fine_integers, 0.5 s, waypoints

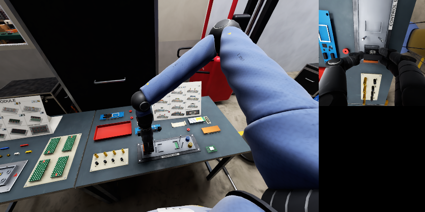R 520 -26 91, 0 -1 -100, -100 0 0, 41, tips 0 -32 177, 15 29 178, -15 33 178. Base. Head -12 43. Camera 139 -21 780, 71 -14 -68, -20 -98 0
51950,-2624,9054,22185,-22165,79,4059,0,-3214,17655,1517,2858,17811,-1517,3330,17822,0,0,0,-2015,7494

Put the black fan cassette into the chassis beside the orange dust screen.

52420,-2899,7785,22213,-22217,98,2565,0,-2764,17528,1517,2650,17782,-1517,2737,17716,5,2,7,-2035,7497
